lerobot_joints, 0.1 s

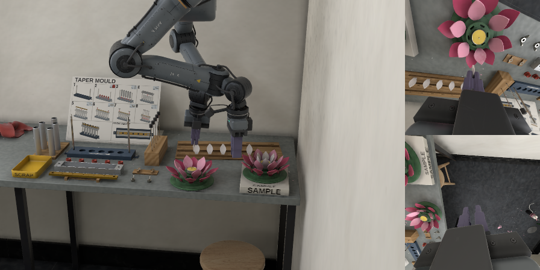R joints -49 -4 -6 129 35 -78 -34, 142 -250 242, 0 0 -100, 0 -100 0, 15. L joints -5 30 -73 103 -43 -83 20, 48 116 144, -7 20 -98, -99 11 9, 4. Torso joints 748. Base. Camera -158 -1797 898, 11 93 -36, 99 -12 1
{"right_j1.pos": -49.1, "right_j2.pos": -3.8, "right_j3.pos": -5.7, "right_j4.pos": 128.9, "right_j5.pos": 35.1, "right_j6.pos": -77.9, "right_j7.pos": -33.7, "right_grip.pos": 16, "left_j1.pos": -4.5, "left_j2.pos": 30.1, "left_j3.pos": -73.1, "left_j4.pos": 102.8, "left_j5.pos": -42.6, "left_j6.pos": -83.1, "left_j7.pos": 20.2, "left_grip.pos": 4, "t1.pos": 747.8, "forward.pos": 0.0, "left.pos": 0.0, "turn_left.pos": 0.0}

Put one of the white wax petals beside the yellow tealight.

{"right_j1.pos": -49.2, "right_j2.pos": -4.1, "right_j3.pos": -5.5, "right_j4.pos": 128.9, "right_j5.pos": 35.0, "right_j6.pos": -77.9, "right_j7.pos": -33.9, "right_grip.pos": 16, "left_j1.pos": 5.1, "left_j2.pos": 23.8, "left_j3.pos": -86.9, "left_j4.pos": 99.0, "left_j5.pos": -45.8, "left_j6.pos": -83.6, "left_j7.pos": 13.2, "left_grip.pos": 0, "t1.pos": 747.9, "forward.pos": -0.2, "left.pos": 0.0, "turn_left.pos": 0.0}
